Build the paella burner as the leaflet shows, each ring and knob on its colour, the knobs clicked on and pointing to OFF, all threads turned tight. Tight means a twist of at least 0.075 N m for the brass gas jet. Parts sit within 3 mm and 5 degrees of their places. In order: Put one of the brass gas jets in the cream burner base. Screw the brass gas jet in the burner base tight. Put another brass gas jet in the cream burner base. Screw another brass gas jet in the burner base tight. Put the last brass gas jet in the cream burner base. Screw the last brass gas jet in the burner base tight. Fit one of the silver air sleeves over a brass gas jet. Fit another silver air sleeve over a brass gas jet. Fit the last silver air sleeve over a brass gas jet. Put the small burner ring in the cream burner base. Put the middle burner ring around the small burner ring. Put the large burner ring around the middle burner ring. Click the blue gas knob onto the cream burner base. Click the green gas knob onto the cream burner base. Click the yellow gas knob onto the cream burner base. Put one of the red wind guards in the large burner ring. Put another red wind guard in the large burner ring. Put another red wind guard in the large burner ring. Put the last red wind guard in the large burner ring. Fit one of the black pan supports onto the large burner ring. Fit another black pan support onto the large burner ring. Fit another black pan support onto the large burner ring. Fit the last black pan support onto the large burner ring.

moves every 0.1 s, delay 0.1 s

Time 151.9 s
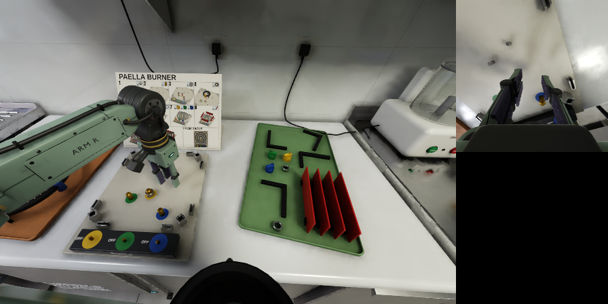C544 R460605331500600499587500451036e417549250 E503543

R560500515e509500551
R560500515500499499500e511506554
R559500515e517500552
R560500515e522498553
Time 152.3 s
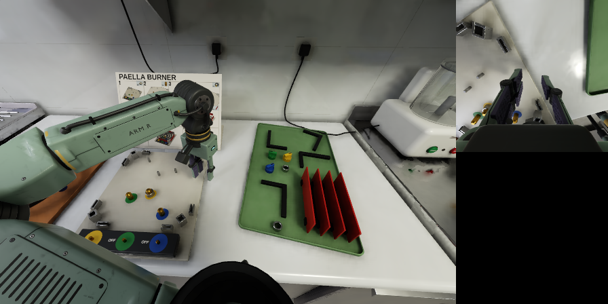C544 R486605337500600499588500452036e420550271 E503543

R559500515e525506555
R560500516501499499500
R560500516
R560500515
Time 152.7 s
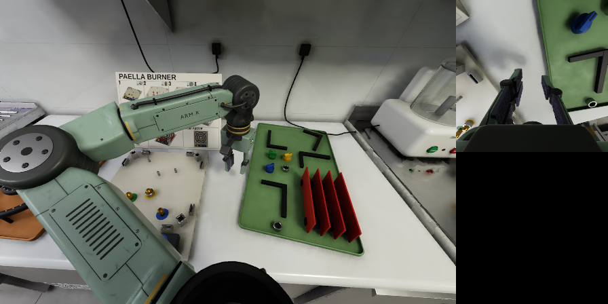C544 R512605343500600499588500453036e432550295 E503543

R560500515e542506546
R559501515500499499500e545509543
R558503515
R553505514
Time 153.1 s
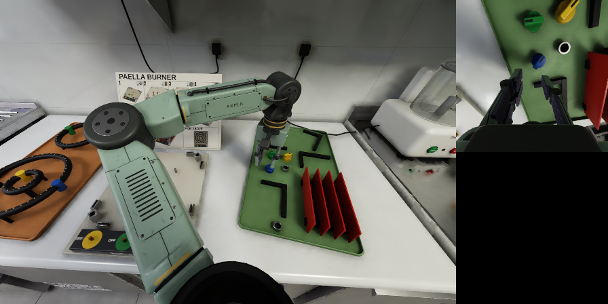C544 R538605349500600499589499454036e451551315 E503543

R544507512
R531507508
R518506505e516499507
R507503503e505497501
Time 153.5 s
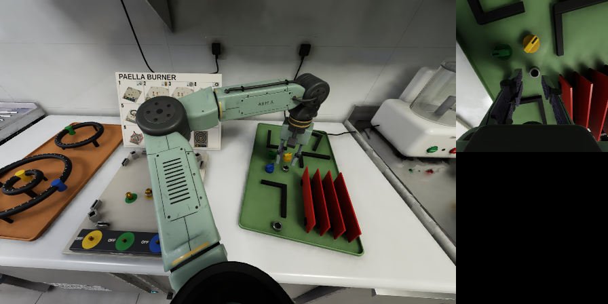C544 R555608353500600499589499454036e468553325 E503543

Re501499500
hold
hold
hold
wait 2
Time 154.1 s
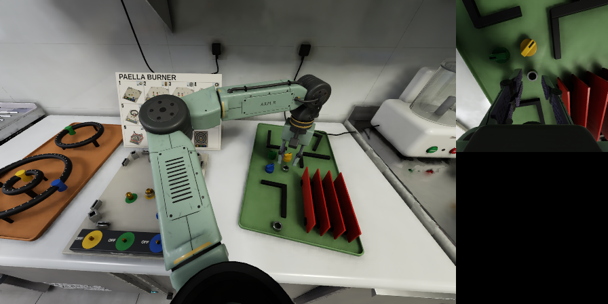C544 R556608354501600500589499454036e470552325 E503543

R499506498500499501500
R499512497501499501500
R499517497
R499518499
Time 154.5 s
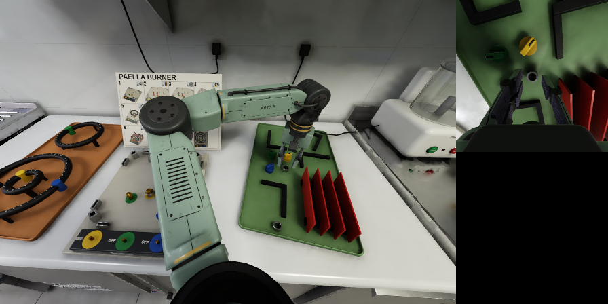C544 R555612353500600500589500454036e469553326 E503543

R500514499
R500508500
R500504500
hold
